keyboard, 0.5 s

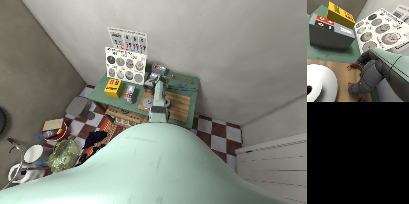R -39 885 653, 1 100 0, -67 1 75, 74, tips 19 9 149, 31 102 150, 8 102 150, -13 48 73. Camera 928, 0 86 51, 100 0 0

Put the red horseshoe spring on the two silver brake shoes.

> r14 x15 ring 0 1 -3
